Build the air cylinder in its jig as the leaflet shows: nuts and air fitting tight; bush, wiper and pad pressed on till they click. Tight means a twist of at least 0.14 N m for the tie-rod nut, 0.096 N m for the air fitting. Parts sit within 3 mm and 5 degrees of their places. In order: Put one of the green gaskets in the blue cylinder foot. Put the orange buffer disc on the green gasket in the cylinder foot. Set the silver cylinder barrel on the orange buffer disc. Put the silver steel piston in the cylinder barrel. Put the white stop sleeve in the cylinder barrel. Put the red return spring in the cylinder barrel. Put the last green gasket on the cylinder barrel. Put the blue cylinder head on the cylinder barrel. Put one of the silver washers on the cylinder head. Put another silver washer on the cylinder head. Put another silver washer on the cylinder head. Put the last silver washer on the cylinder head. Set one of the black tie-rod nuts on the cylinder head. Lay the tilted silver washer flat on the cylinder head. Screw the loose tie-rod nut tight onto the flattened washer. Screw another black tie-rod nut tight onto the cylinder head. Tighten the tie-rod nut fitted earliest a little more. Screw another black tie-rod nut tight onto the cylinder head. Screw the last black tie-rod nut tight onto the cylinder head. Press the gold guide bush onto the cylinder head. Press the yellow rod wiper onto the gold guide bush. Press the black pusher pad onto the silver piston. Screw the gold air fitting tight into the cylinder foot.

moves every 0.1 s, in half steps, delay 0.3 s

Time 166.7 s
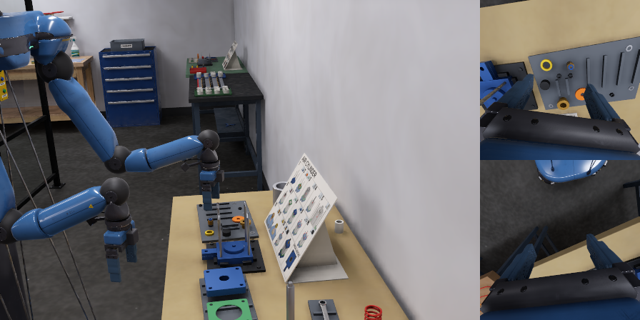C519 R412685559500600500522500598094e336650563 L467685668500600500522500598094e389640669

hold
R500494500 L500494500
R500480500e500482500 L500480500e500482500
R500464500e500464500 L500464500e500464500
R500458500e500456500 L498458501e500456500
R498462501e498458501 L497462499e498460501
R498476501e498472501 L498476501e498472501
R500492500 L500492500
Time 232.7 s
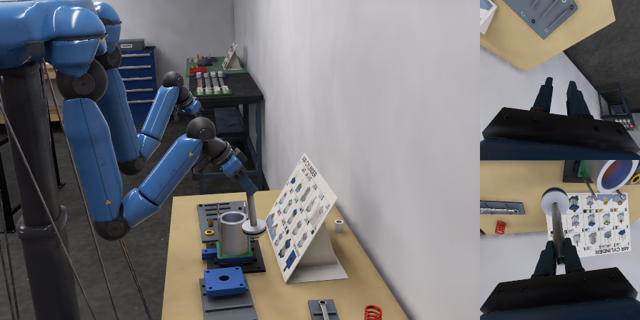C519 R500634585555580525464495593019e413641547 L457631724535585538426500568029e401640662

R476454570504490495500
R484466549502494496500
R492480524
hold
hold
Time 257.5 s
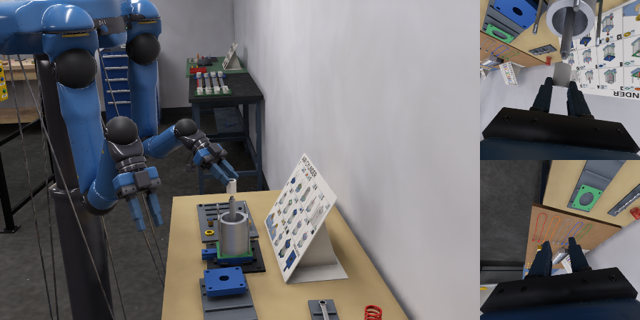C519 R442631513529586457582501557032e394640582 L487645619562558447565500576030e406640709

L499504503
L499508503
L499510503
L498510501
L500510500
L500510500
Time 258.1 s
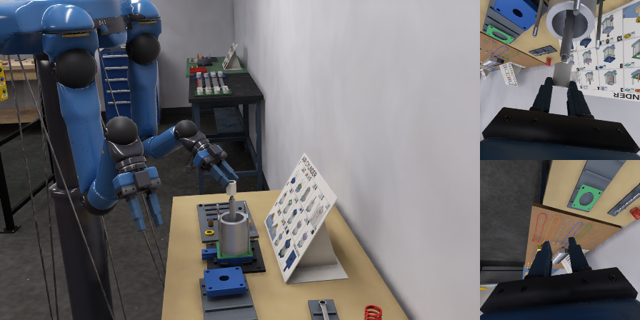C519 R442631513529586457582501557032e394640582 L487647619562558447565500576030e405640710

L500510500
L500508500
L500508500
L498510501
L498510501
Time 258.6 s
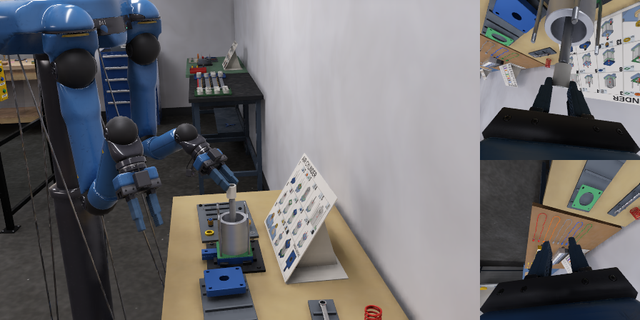C519 R442631513529586457582501557032e394640582 L487650619562558447565500576030e404640711

L500510500
L500508500
L498506501
hold
hold
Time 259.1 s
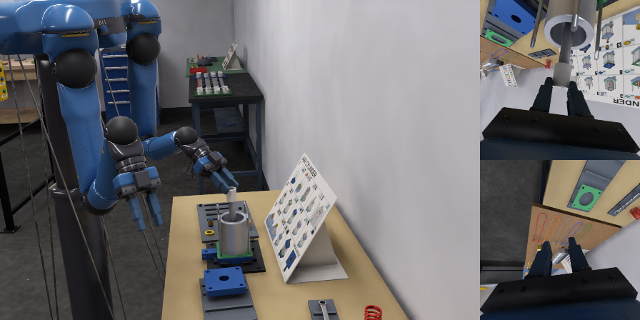C519 R442631513529586457582501557032e394640582 L487652619562558447565500576030e404640712

hold
L500522500
L500546500
L500560500
L498564501
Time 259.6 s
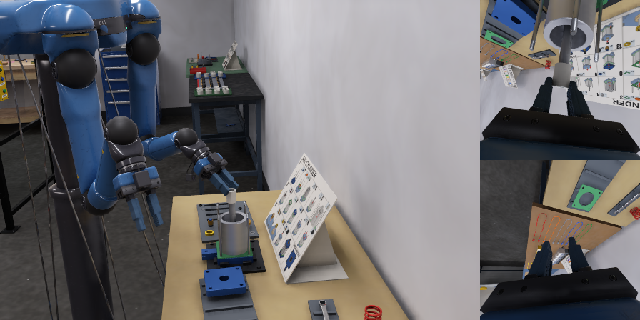C519 R442631513529586457582501557032e394640582 L487655619562558447565500576030e404640712

L498564501
L498556501
L498540501
L500524500
hold
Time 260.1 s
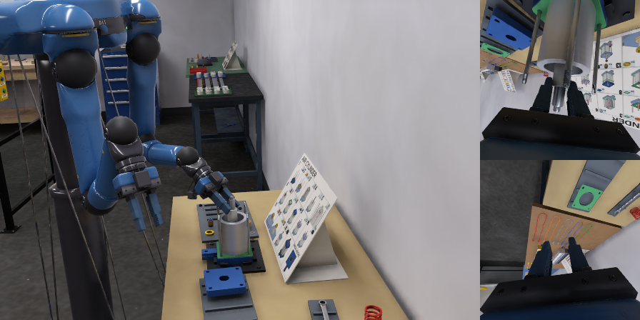C519 R442631513529586457582501557032e394640582 L487670619562558447565500576030e402639714

hold
hold
L498500501500498500515
L498500501500498500506
L500500500500500500500
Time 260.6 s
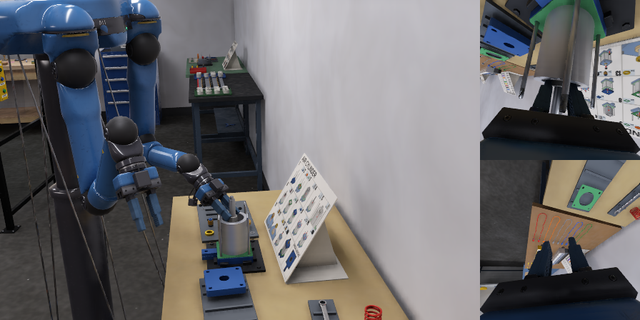C519 R442631513529586457582501557032e394640582 L487675619562558447565500576030e402639714

hold
L500486500
L498462501
L500436500
L500416500
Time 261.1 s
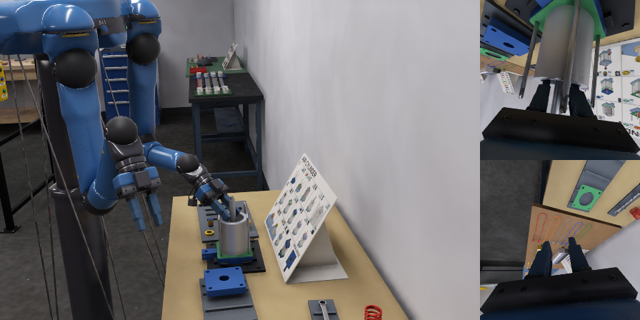C519 R442631513529586457582501557032e394640582 L487674619562558447565500576036e402639714

L500414500
L500428500
L502452499
L500480500
hold
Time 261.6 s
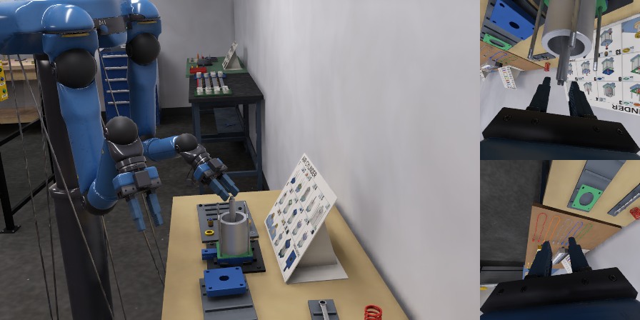C519 R442631513529586457582501557032e394640582 L487655619562558447565500576036e403639713

L500500500
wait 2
B500499501
B501494507
B503483519
B506471532
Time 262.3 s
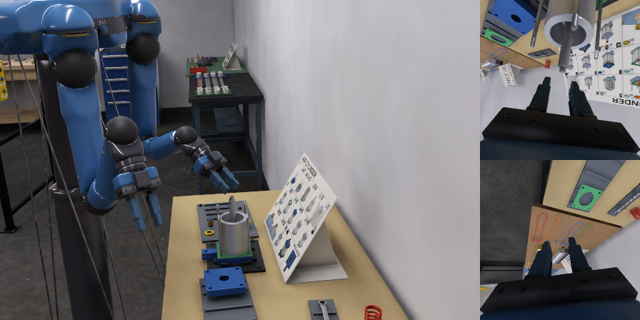C519 R442631513529586457582501557032e394640582 L487651619562558447565500576036e404640711

B509461543
B511454551
B511449555
B511449556
B511452554
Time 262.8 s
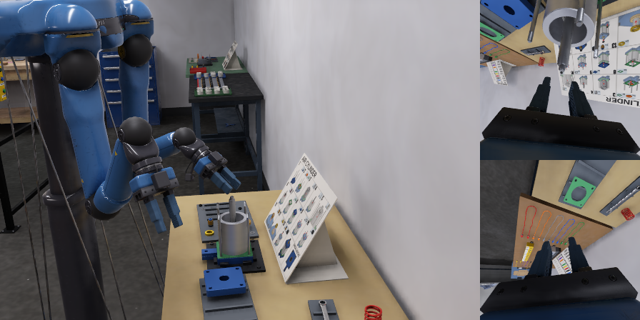C519 R457630508534585460575501566032e400640572 L489651618568557454556500583036e398640702

B510458548
B508466538
B505477526
B502489513
hold
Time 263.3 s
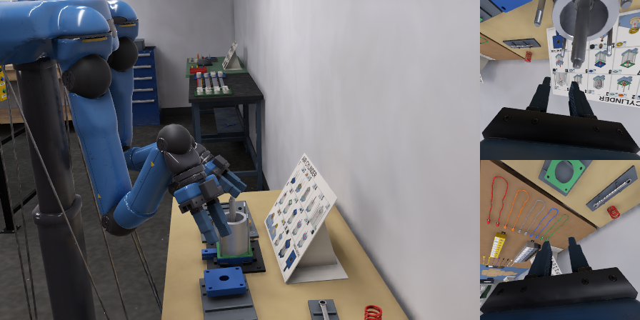C519 R485631497540586468561501579032e417640550 L495651612575558469538499592036e388640677

hold
hold
hold
L502500496
hold
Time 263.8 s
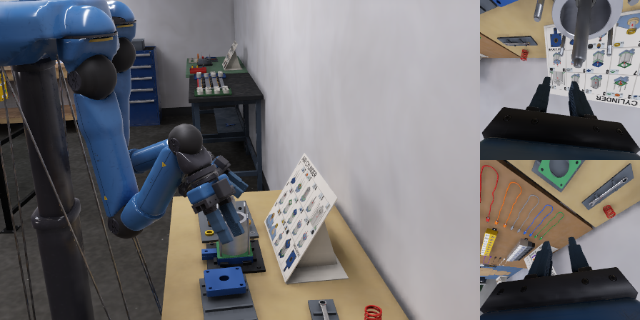C519 R489630498542586469558501581032e421640546 L495651613577558471535500594036e386640671

hold
hold
hold
R517510508499498498500 L496496527499498503500
R539526513501496497503 L494492549499494506500
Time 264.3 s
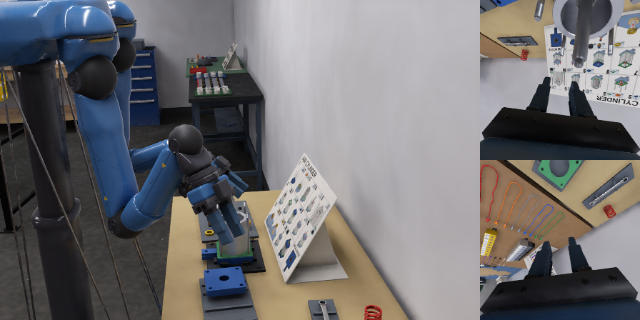C519 R490631497542586470558501581032e421640546 L496651612576558472535500594036e386640671

R560542518500492496500 L497488573497488509500
R577552524498488494508 L501486590497484514500
R584558527497486492500 L505486599496482517500
R585558528498484489504 L506486605496478517500
R586556530497482488500 L508484607498476518500
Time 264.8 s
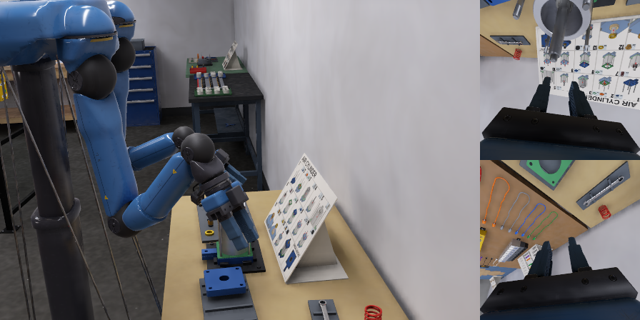C519 R502639501546584471553500585040e421640548 L495649627574563476528504596036e381639670

R586554530496482486505 L506484605498472518500
R587556527496482486500 L504486605498470518500
R587556527496482486505 L499486605498468518500
R587556527495482484500 L493484603499468517500
R585554528495482484504 L487484601501466516500
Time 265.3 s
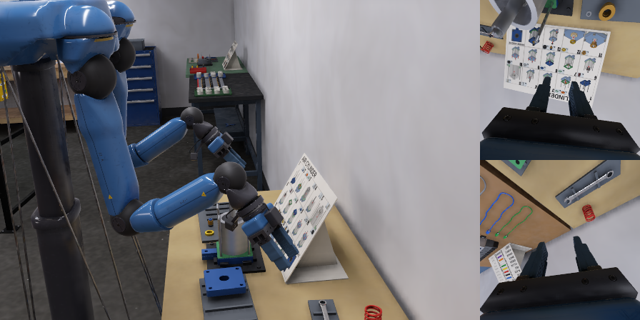C519 R523653508557579476541498591049e422640549 L496645653568572488506510599036e385640664

R585554528494484487500 L482484600501466516500
R585554528494486487500 L475484597501466513500
R582554528495486489500 L467484600503464512500
R577552524496488491500 L462484599503464512500
R562540519496492493500 L456482598504466509500
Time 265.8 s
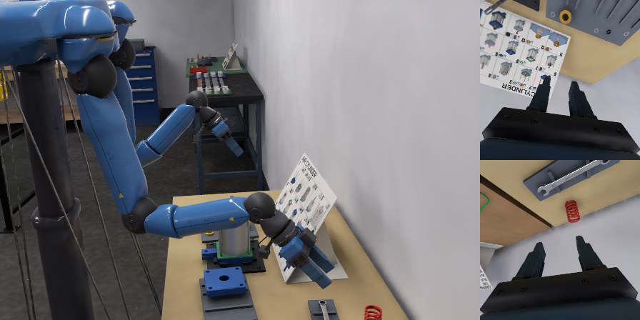C519 R550671517570569483525499597058e432638548 L491640683556582508472510596036e398641662

R542528513497496495500 L453482597504466507500
R522512507 L452482598504468507500
L452482598506470506500
L455482596505474504500
L461482590505478504500
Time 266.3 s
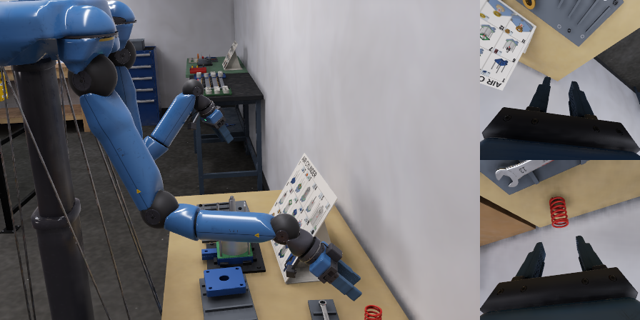C519 R564681521575565486518501598058e442634547 L479636710544586525444505582036e404641666

R500500500 L474484574504484502500
L484490553503490501500
L492494529503494501500
hold
hold
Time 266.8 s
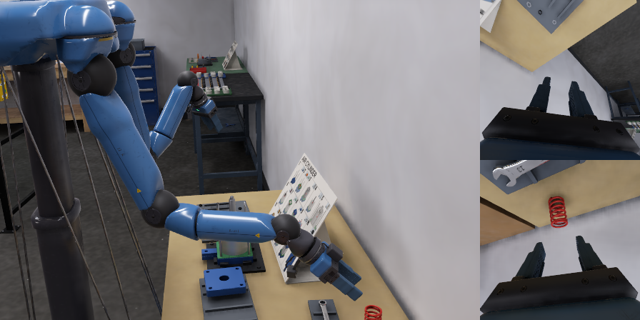C519 R564680521575565486518501598058e442634547 L471632730537586535431501572036e409640672

hold
hold
hold
L502502499
hold
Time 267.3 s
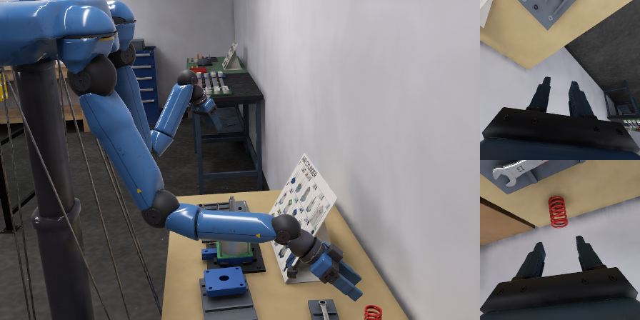C519 R564680521575565486518501598058e443634547 L470631732537586536429500571036e410640673

hold
hold
R515520497
R533540495
R543550493502502499500
R548554493 L503500501
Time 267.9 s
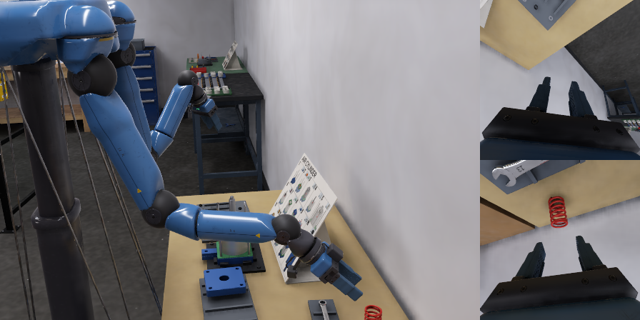C519 R565681521575565486518501598058e443634547 L470632732537586536429500571036e410640673

R534542494
R517526496
R506512498
hold
hold
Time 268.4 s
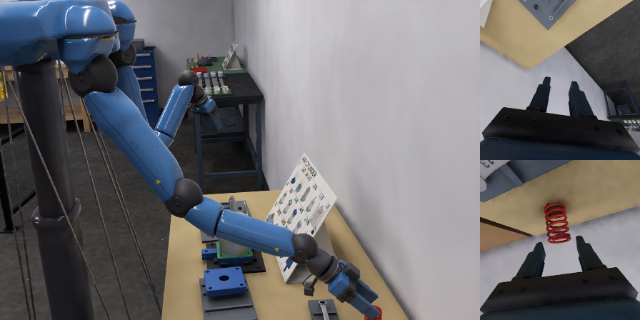C519 R575694520575564485519500598058e458626544 L471632732537586536429500571036e410640673

R498500501500500500496
R500500500
hold
hold
R500500500500500500496
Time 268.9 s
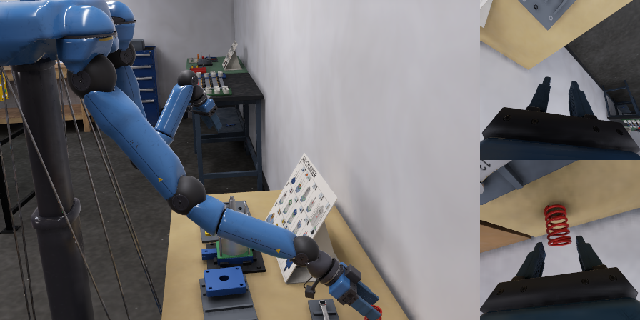C519 R575694520575564485519500598058e460624544 L470632732537586536429500571036e410640673

hold
R498498501500500500496
hold
R500500500500500500496
hold
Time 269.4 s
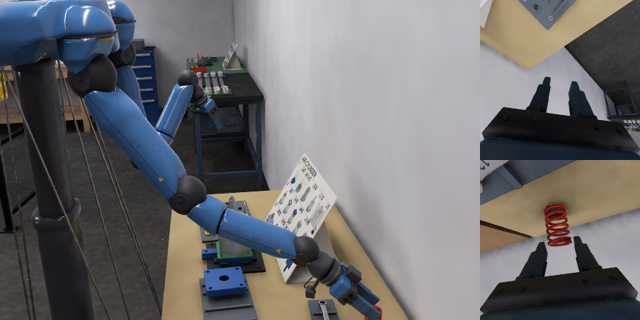C519 R576695520575564485519500598046e460624544 L470632732537586536429500571036e410640673

R499500498500500500496
hold
hold
R500500500
hold
hold
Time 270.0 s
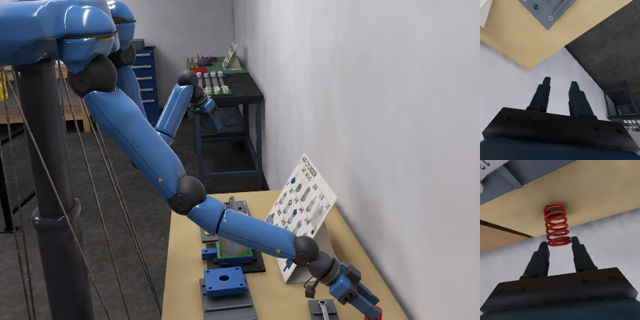C519 R575694520575564485519500598042e460624544 L470632732537586536429500571036e410640673

hold
hold
R499500498
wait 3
R498484501
R496468505500498500500
R489460512500496500500
R478462524498494501500
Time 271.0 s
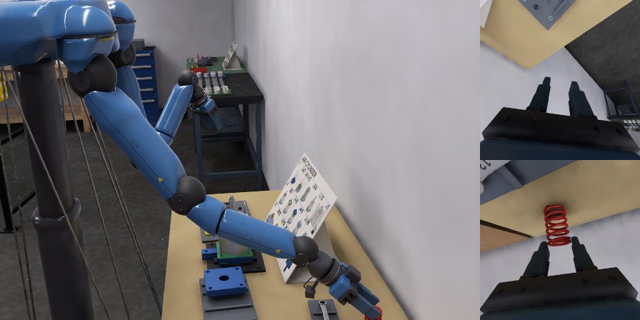C519 R575694519575564485519500598042e460624544 L470632732537586536429500571036e410640673

R462456544499492503500
R450450559499488503500
R442448569501486502500
R442450576501486502500
R444454579501486502500
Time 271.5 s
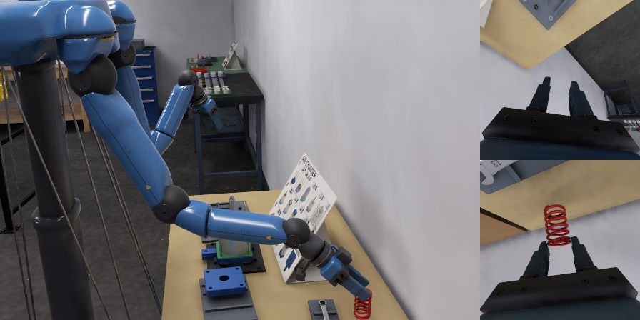C519 R567682528574566490512501599042e445633548 L471632732537586536429500571036e410640673

R446456583501486502500
R447458584499486503500
R450460585498486501500
R451460586500484500500
R453460590503484501500
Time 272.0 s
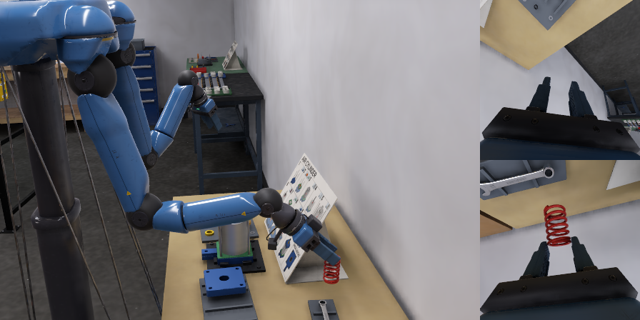C519 R551669550573568500499501600042e429639554 L471632732537586536429500571036e410640673

R454462592503484501500
R456464590500484500500
R459462591500484500500
R461464594503484501500
R464464595502484499500
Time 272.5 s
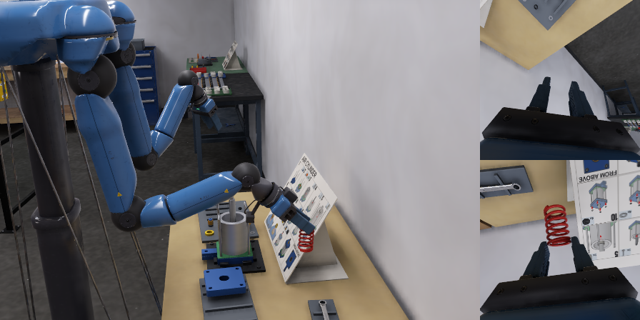C519 R539659572573568509487500599042e421640556 L470632732537586536429500571036e410640673

R465464597502484499500
R466466598502484499500
R468466602502484499500
R471466602501484497500
R473466601501484497500
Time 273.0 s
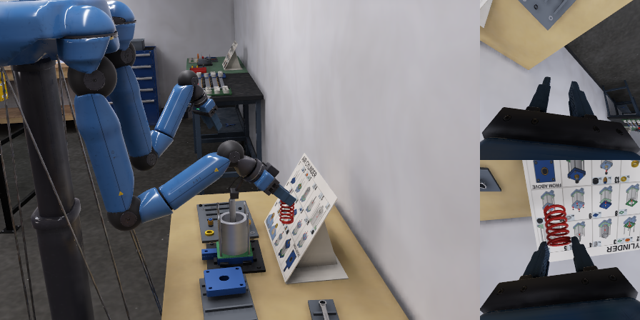C519 R527649600570568521471500596042e418640559 L471632732537586536429500571036e410640673

R475468602502486499500
R477472601502486499500
R482474600502486496500
R486476595502486496500
R489486579501488497500
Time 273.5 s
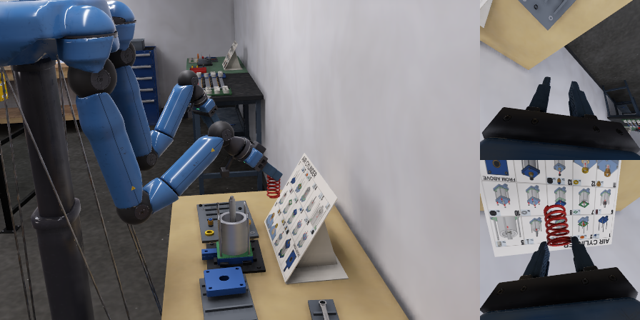C519 R521641625568566530460500592042e422639565 L470632732537586536429500571036e410640673

R493496555501492497500
R497500525502496499500
R499498506
hold
hold
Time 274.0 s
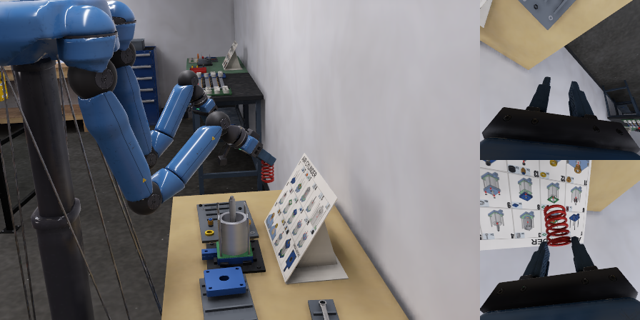C519 R517637646567564538451500587042e428637575 L471632733537586536429500571036e410640673

hold
hold
B496500497
B484500487
B469501474
B456502464
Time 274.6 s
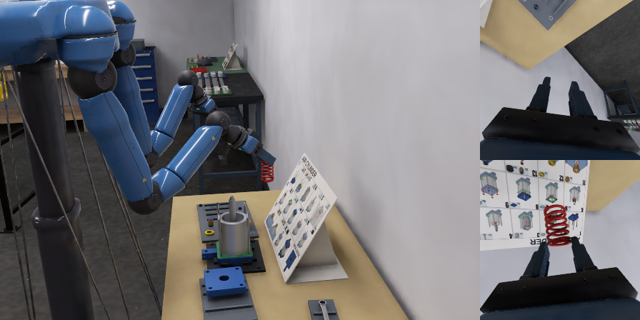C519 R517637646567564538451500587042e427637574 L471632732537586536429500571036e410640673

B449502459
B448502458
B454502463
B466502472
B481501483
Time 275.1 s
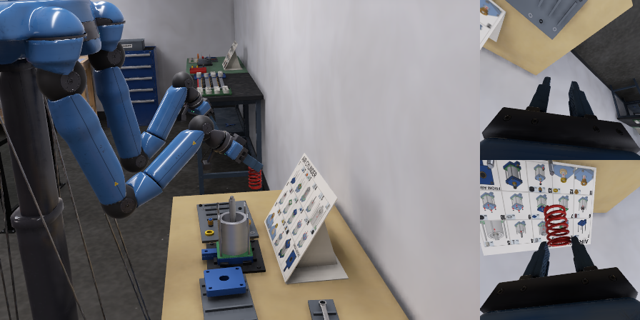C519 R503638632570565531460500592042e406637570 L466632722540586532437500578036e399640670

hold
hold
hold
hold
hold
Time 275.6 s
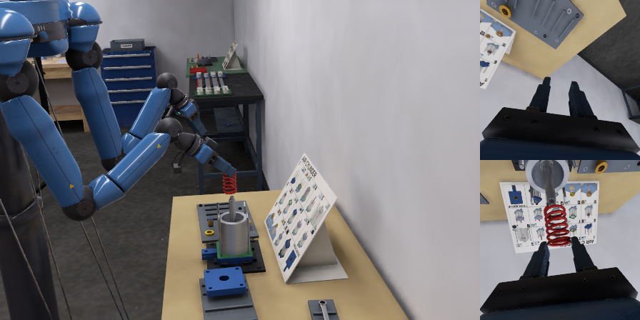C519 R488637621573564524468500595042e387637568 L459632715543586528444500583036e389640668

hold
hold
hold
hold
hold
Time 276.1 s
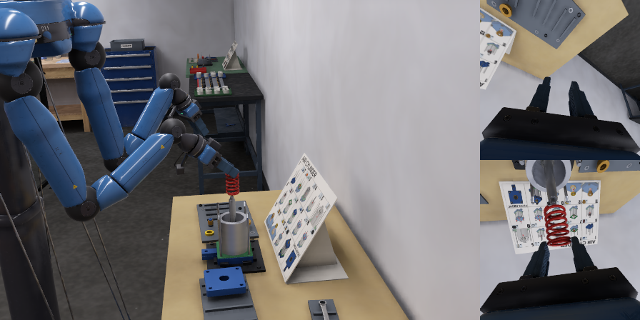C519 R488637621573564524468500595042e387637567 L459632714543586529444500583036e389640668

R501522497
R498546497
R496560498
R497568499
R500572500
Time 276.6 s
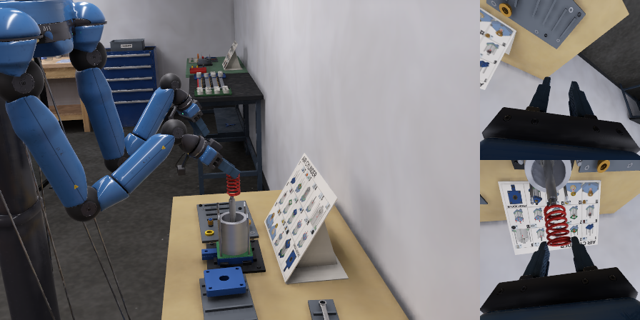C519 R490640621572565524468500595042e387637567 L460632714543586529444500583036e389640668

R500574500
R500564500
R497552499
R497528499
hold
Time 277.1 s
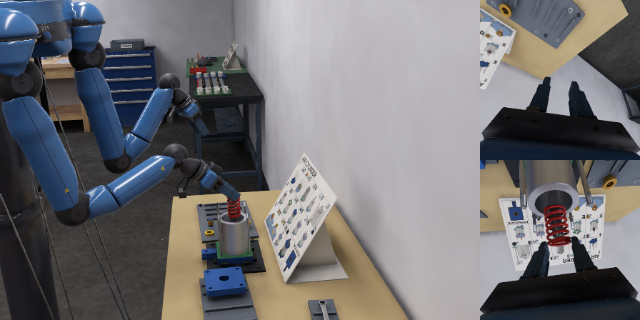C519 R489660620573564524468500595042e381639563 L459632714543586529444500583036e389640668

hold
R500498500
R500500500
R500504500
R500506500
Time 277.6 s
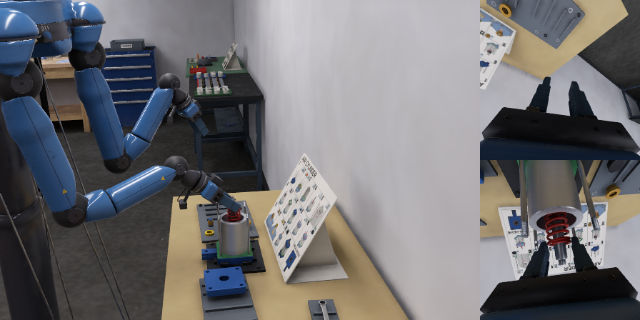C519 R489666620573564524468500595042e380639563 L459632714543586529444500583036e389640668

R500508500
R499510498
R500498500
R497498499
R500500500
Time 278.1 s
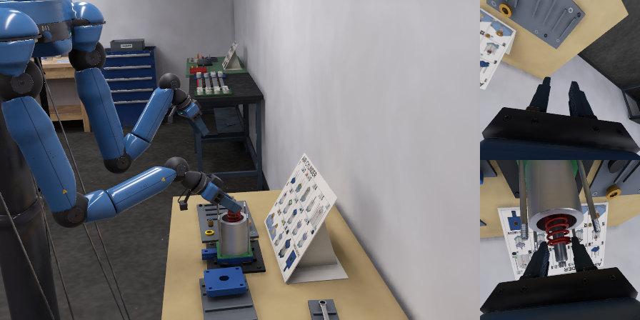C519 R489666621573564524468500595042e380639563 L459632714543586529444500583036e389640668

hold
R500498500
hold
hold
R503500501
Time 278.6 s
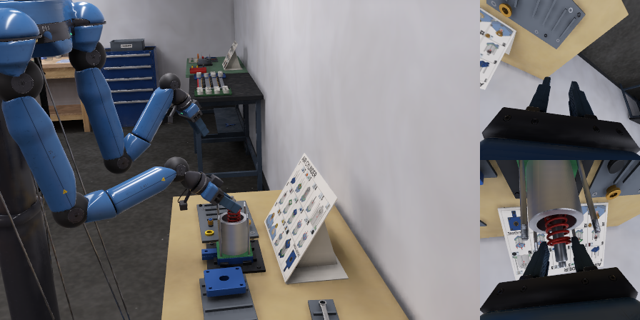C519 R489667620572564524468500595042e380639563 L459632714543586529444500583036e389640668

R506502501
R503502501
R497502502
R493502500
R492502498
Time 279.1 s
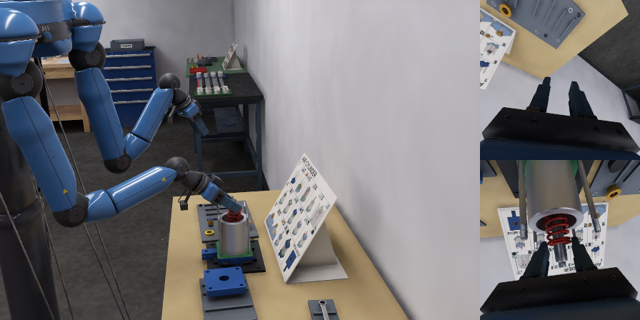C519 R490667621573564524468500595042e381639563 L459632714543586529444500583036e389640668

R493502497
R495502496
hold
R502498496
R506498498
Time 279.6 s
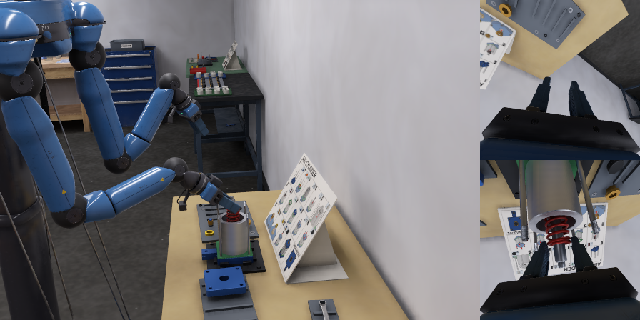C519 R488667620573564524468500595042e379639562 L459632714543586529444500583036e389640668

R508498502
R507498503
R505496504
R499496503
R494498499
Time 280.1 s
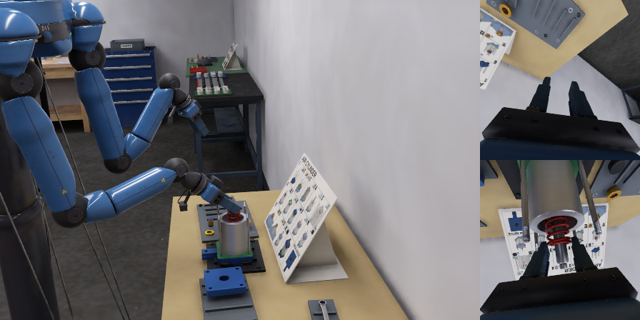C519 R490667620572565524468500595042e380639563 L459632714543586529444500583036e389640668

R493500497
hold
hold
hold
R500500500
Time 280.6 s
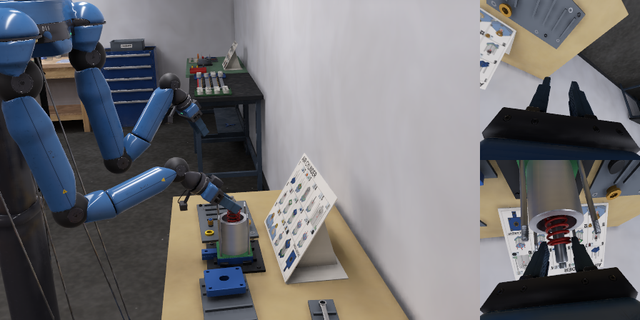C519 R489667620573564524468500595042e380639563 L459632714543586529444500583036e389640668

R500504500
R500508500
R500510500
R498508501
R497508499
R499508498
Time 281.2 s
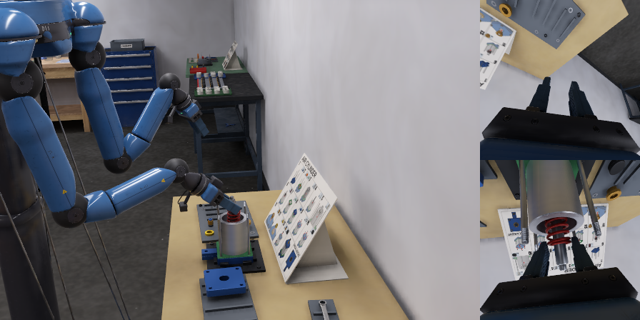C519 R489668620573564524468500595042e380639563 L459632714543586529444500583036e389640668

R500508500
R500508500
R500508500
R500508500
hold
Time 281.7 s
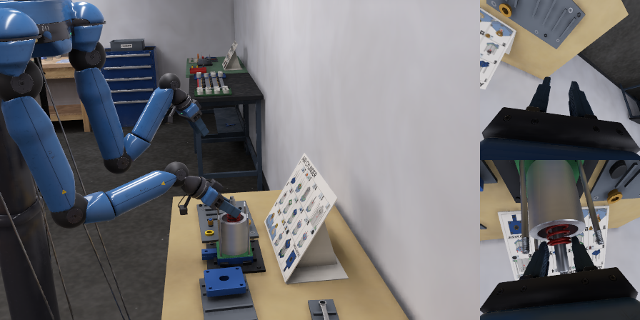C519 R489671620573564524468500595042e380639562 L459632714543586529444500583036e389640668

hold
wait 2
R499498498500500500514
R499498498500500500508
hold
R498500501
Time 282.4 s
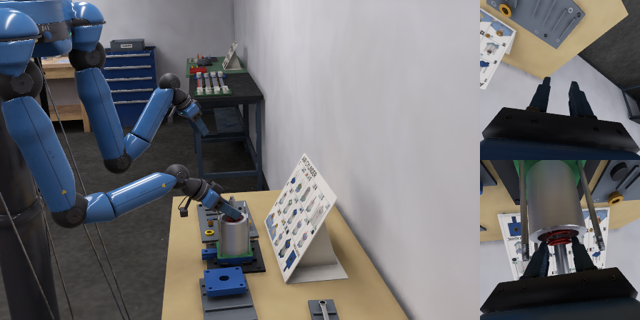C519 R489672620573564524468500595042e380639562 L459632714543586529444500583036e389640668

hold
hold
R500498500
R500480500
R500456500
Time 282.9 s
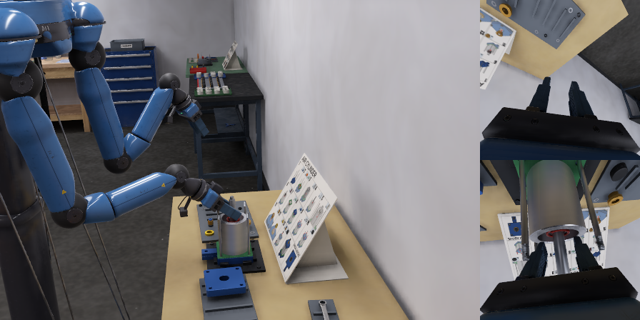C519 R489672620573564524468500595050e380639562 L459632714543586529444500583036e389640668

R500434500
R500422500
R500428500
R500446500
R500470500
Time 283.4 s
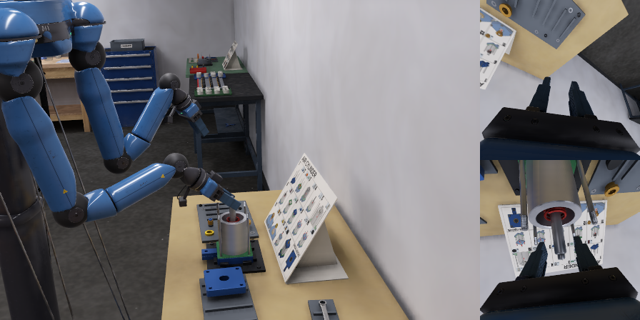C519 R489661620573564524468500595050e380639563 L459632714543586529444500583036e389640668

hold
R500498500
hold
R501498497
R501490490504506507500
R499482477510512512496
R499490451515520519500
